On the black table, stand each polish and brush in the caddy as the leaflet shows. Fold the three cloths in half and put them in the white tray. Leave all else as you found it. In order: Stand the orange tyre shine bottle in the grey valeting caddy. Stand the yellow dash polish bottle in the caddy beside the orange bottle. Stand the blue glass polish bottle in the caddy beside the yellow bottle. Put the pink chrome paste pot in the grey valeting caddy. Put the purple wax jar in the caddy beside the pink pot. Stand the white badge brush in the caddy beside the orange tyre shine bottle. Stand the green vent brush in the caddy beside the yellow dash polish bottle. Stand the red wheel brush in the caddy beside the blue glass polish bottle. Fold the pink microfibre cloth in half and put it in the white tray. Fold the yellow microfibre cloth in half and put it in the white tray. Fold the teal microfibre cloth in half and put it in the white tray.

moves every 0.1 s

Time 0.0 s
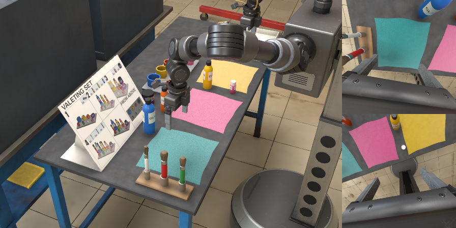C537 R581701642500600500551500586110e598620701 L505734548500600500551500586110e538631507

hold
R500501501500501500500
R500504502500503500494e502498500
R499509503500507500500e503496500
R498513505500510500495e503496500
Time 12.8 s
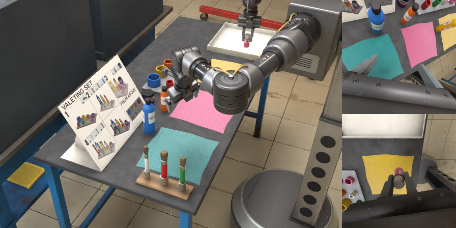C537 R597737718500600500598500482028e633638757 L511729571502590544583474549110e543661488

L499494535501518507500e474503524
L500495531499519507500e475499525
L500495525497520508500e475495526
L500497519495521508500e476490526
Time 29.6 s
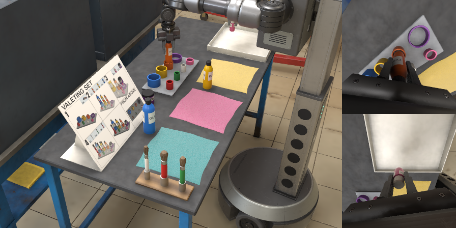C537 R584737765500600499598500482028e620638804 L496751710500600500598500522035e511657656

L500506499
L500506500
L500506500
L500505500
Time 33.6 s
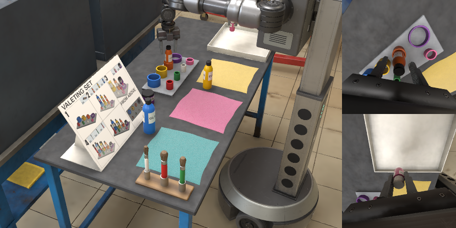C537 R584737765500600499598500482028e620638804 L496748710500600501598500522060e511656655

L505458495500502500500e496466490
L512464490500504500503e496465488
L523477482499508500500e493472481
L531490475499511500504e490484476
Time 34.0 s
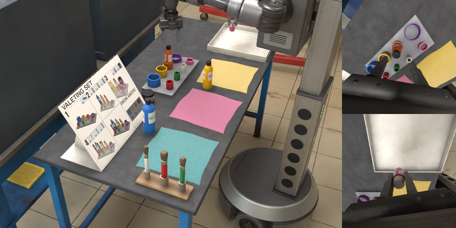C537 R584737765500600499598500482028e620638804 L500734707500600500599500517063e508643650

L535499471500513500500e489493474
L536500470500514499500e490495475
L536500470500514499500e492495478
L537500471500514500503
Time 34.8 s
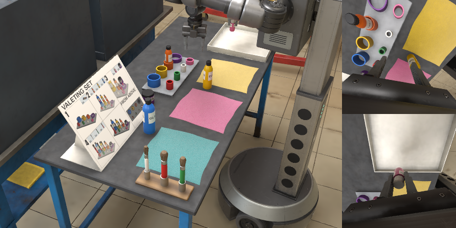C537 R584737765500600499598500482028e620638804 L529734684500600500598500480067e503640635

L536501471500514500500
L535502472500514500500e501499502
L529512477499511499500
L521524483499507499500
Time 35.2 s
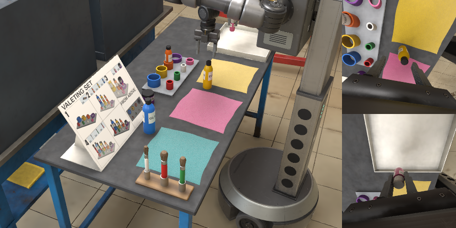C537 R584737765500600499598500482028e620638804 L541734674499600501593501464070e503641635

L512537491
L504542497500501500500
L500543499
L500539500
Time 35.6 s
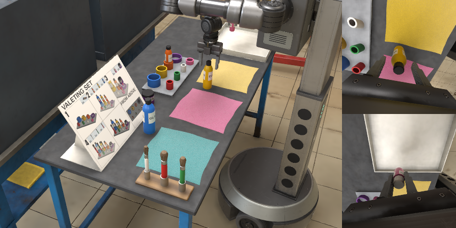C537 R584737765500600499598500482028e620638804 L545751671500600500592500460070e502655638

L500529500
L500519500
L500509500
L500503500
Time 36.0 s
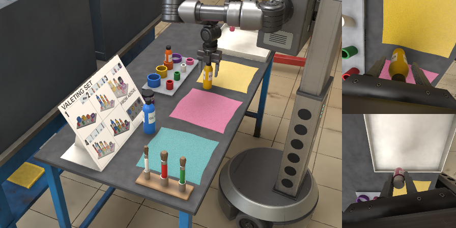C537 R584737765500600499598500482028e620638804 L545759671500600500592500460070e503663638

hold
hold
L500500500500500500495
hold
L500500500500500500495
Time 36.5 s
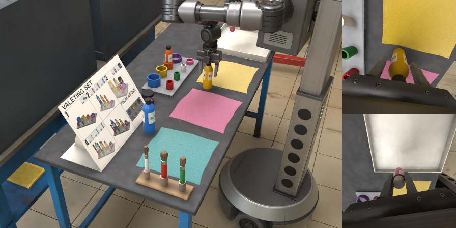C537 R584737765500600499598500482028e620638804 L545760671500600500592500460065e503663638

L500500500500500500495
hold
L500499499500500500495
L500499499500500500495e500496501
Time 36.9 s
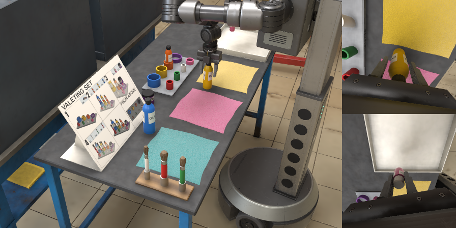C537 R584737765500600499598500482028e620638804 L545759671500600500592500460055e503663637

L500500500500500500495
L501500500500500500495
L500500500500500500495
L500500500500500500495
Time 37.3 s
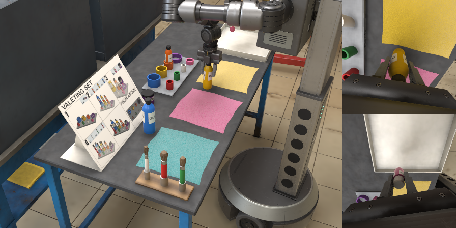C537 R584737765500600499598500482028e620638804 L545759671500600500592500460045e503662638

L500500500500500500495
L500500500500500500495
hold
L500500500500500500495
L500500500500500500504
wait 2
L500494500
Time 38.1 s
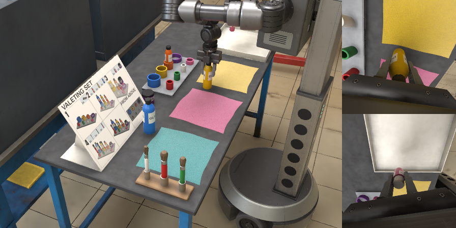C537 R584737765500600499598500482028e620638804 L545759671500600500592500460043e503663638

L500487500
L500476500
L501467500
L499459500
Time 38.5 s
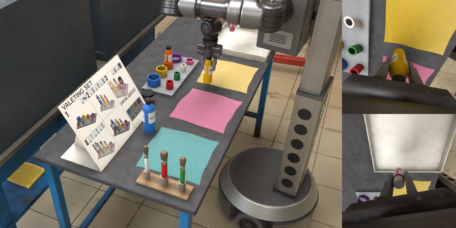C537 R584737765500600499598500482028e620638804 L545749671500600500592500460043e502656638

L496457501
L484463505500501500500
L472474510e497474482
L461487513500501500500e497484482
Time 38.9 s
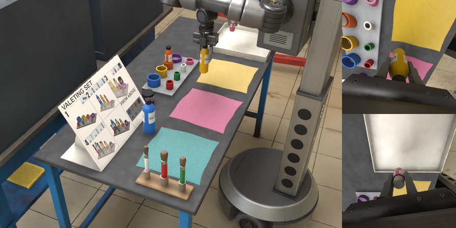C537 R584737765500600499598500482028e620638804 L537737674500600500591500459043e502643633

L457495515500501500500
L456499515500502500500
L456499515
L456499515501502501500
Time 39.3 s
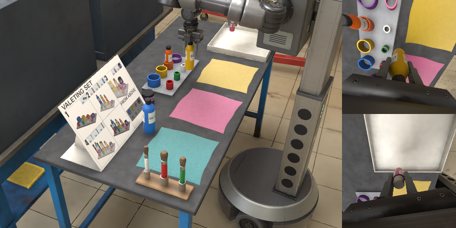C537 R584737765500600500598500482028e620638804 L520736680501600500591499457043e501642628

L456499515
L456500516501502500500
L456500516e502499508
L456499516500502500500e504497514
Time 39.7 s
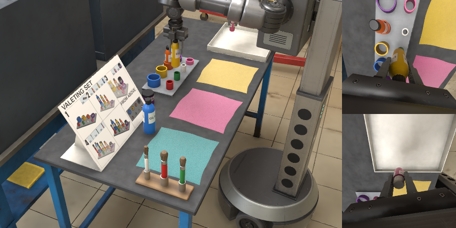C537 R584737765500600500598500482028e620638804 L503736686501600500589499455043e501642629

L457500515
L462505514500501501500
L469512510500501501500
L481515506
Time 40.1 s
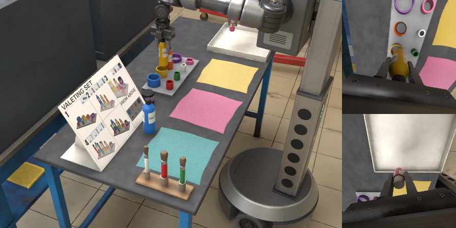C537 R584737765500600499598500482028e620638804 L489739690501600500589499454043e503644636

L492515502
L499509501
hold
hold
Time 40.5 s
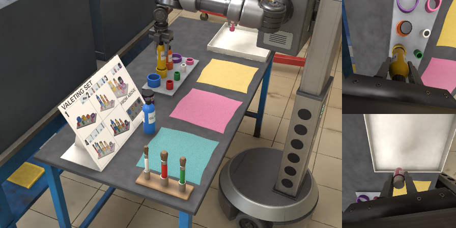C537 R584737765500600499598500482028e620638804 L488743691500600500589500454043e503647637

hold
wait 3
L500500500
L500501500
L500503500
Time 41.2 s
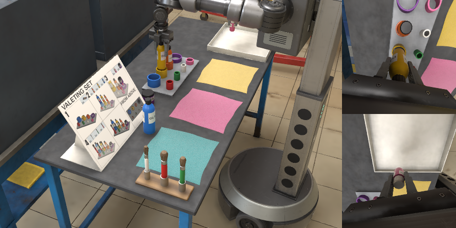C537 R584737765500600499598500482028e620638804 L488743691500600500589500454043e503647637

L500504500
L500505500
L501505500
L501505499
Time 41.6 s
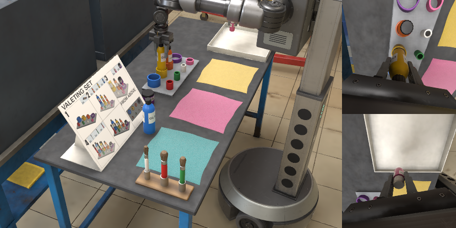C537 R584737765500600499598500482028e620638804 L488745691500600500589500454043e503649638

L501505500
L500505500
L500505500
L500505499
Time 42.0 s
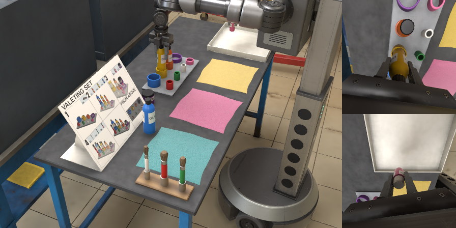C537 R584737765500600499598500482028e620638804 L488748691500600500589500454043e503650638

L500505500
L500505500
L500505500
L500505500
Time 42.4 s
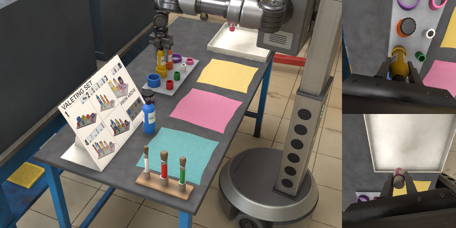C537 R584737765500600499598500482028e620638804 L488750691500600500589500454043e503652638

L500505500
L501505500
L501505499
L501505499
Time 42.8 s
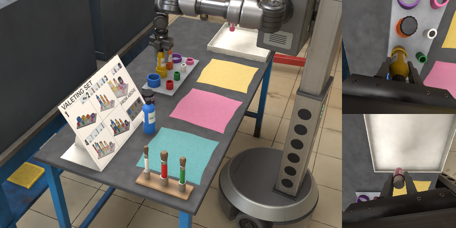C537 R584737765500600499598500482028e620638804 L488752691500600500589500454043e503654639

L500505500
L500505500
L500505500
L500504500
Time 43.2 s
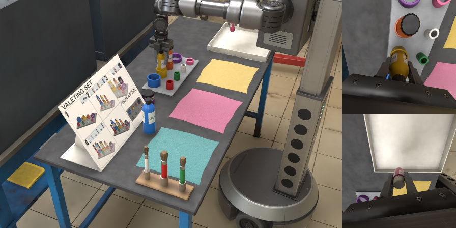C537 R584737765500600499598500482028e620638804 L488754691500600500589500454043e503655639

L500503500
L501502500
L501502500
L501503500
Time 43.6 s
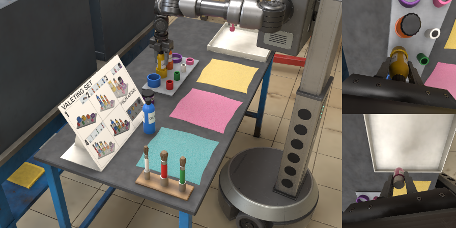C537 R584737765500600500598500482028e620638804 L488755691500600500589500454043e503656639

L500499500
hold
hold
hold
hold
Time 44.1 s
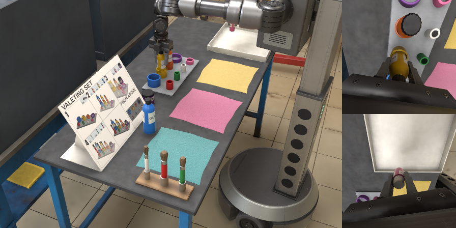C537 R584737765500600499598500482028e620638804 L487755691500600500589500454043e503656639

hold
L501500500500500500525
hold
hold
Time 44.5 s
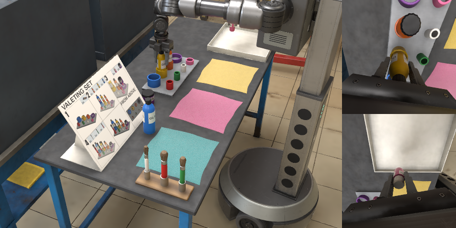C537 R584737765500600499598500482028e620638804 L488755691500600500589500454055e503656639

hold
hold
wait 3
L500494500
L500488500
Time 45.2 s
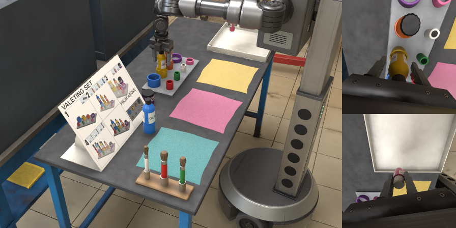C537 R584737765500600499598500482028e620638804 L488754691500600500589500454068e503656639

L500477500
L500468499
L500459499
L500457498
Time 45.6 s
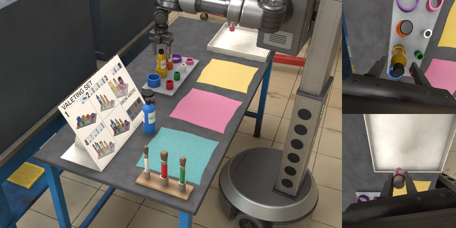C537 R584737765500600499598500482028e620638804 L488743691500600500589500454068e503648637

L499458492
L498463484
L497477471500499500500e495480470
L496490461500499500503
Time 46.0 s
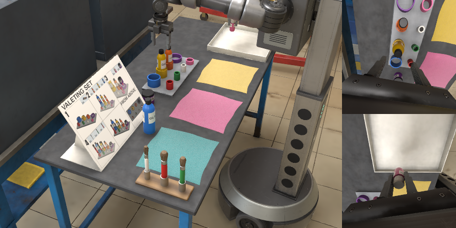C537 R584737765500600499598500482028e620638804 L487729685500600500589500454068e502639629

L495498454
L495500454500499500500
L495499454
L496499455
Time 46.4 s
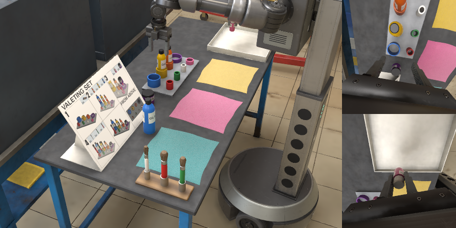C537 R584737765500600499598500482028e620638804 L485729668500600501589501455071e499637612

L496499455500499499500
L496500454e502499459
L495500454499499500503e504498461
L495500454e506498461
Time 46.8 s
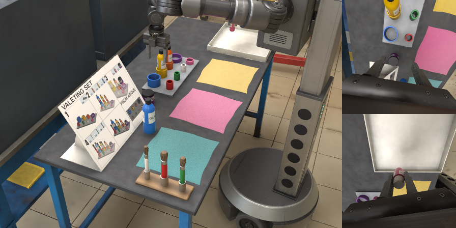C537 R584737765500600499598500482028e620638804 L483728650500600501590500456073e500637595

L495499454500499500500e508499459
L495499455e509501460
L496499455500499500500
L496500455
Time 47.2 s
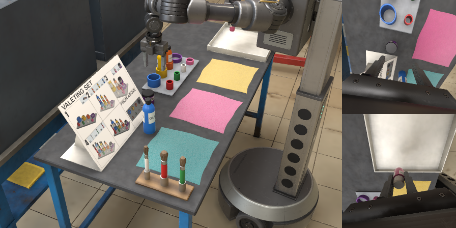C537 R584737765500600499598500482028e620638804 L482728632500600501590500457074e503637579

L495500455499499500500
L495500454499499500503
L495499454
L495499455500499500500
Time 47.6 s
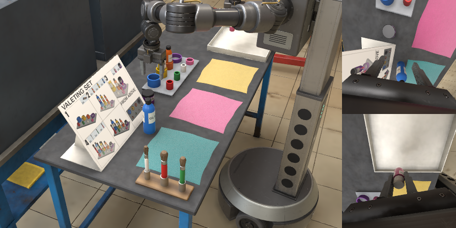C537 R584737765500600499598500482028e620638804 L480728614500600500591500458077e509639565

L495500454500499500500
L495500454500499500500e518505469
L496500455500499500500e518504472
L496502456
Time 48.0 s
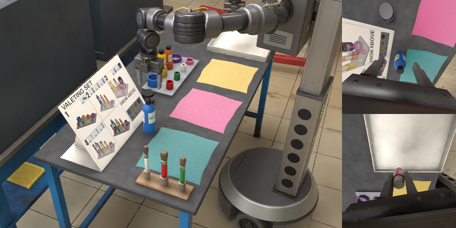C537 R584737765500600499598500482028e620638804 L478728596500600501591500459077e516642552

L497514465499499500500
L497527475
L498538487
L499543495
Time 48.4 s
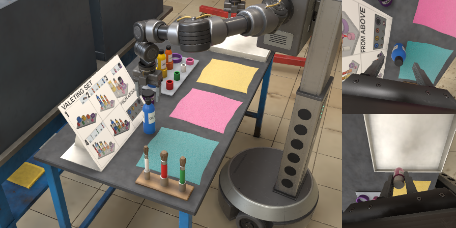C537 R584737765500600500598500482028e620638804 L477737585500600500592500460077e518647548

L500542500
Re500499500 L500538501e495519504
L500527501e497517501
L501519500
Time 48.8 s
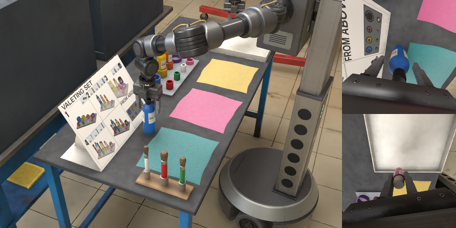C537 R584737765500600500598500482028e620638804 L477752585500600500592499460077e516653550

L500509500
hold
hold
hold
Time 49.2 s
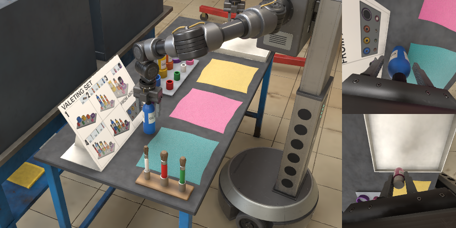C537 R584737765500600500598500482028e620638804 L477754585500600500592500460077e516655550

L501499500500500500493
hold
hold
L500500500500500500493
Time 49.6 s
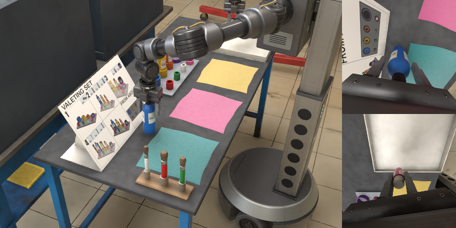C537 R584737765500600500598500482028e620638804 L477754585500600500592500460064e516655550

hold
L500500500500500500493
hold
L500500500500500500493
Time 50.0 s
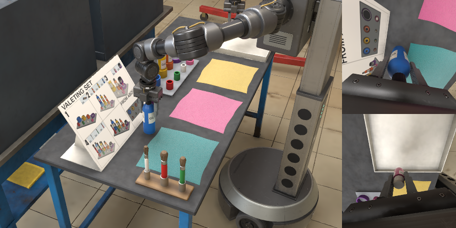C537 R584737765500600500598500482028e620638804 L477754585500600500592500460052e516655550

hold
L500500500500500500493
hold
L500500500500500500493
L500500500500500500504
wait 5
L500495500
L500488500
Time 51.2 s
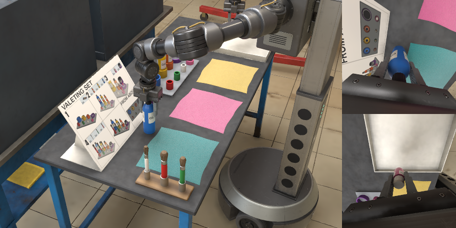C537 R584737765500600500598500482028e620638804 L477753585500600500592500460051e516655550

L500476500
L501467500
L501458502
L502457506
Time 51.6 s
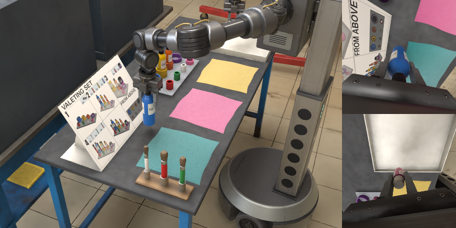C537 R584737765500600500598500482028e620638804 L477740586500600500592500460051e518651548

L504464517
L508476529500500500500
L511487540e488488517
L512495544e485487522
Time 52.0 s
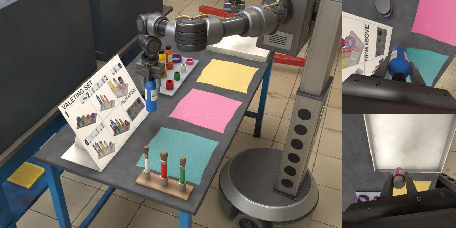C537 R584737765500600500598500482028e620638804 L480732597500600500592500460051e516647551

L511498545e483487527
L511499544e483491529
L509499544e483493532
L507499545e483496534
